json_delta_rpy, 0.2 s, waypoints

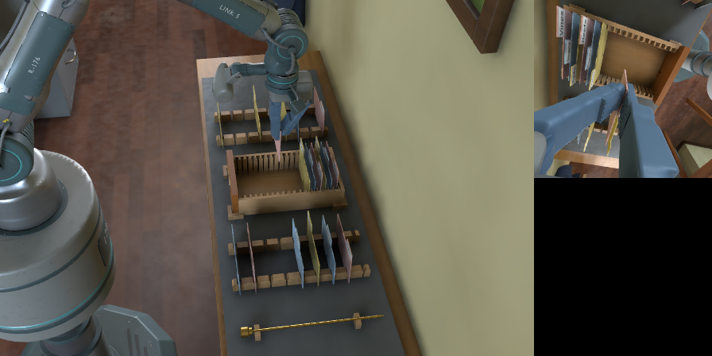R 581 14 177, -2 4 -100, -99 13 2, 1. Base. Camera 305 -898 1041, 18 66 -73, 97 -26 1

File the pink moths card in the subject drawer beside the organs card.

{"arm": {"position": {"x": 33.7, "y": -64.9, "z": -18.0}, "rotation": {"roll": -2.3, "pitch": 0.0, "yaw": 0.3}, "grip": 0.00}}
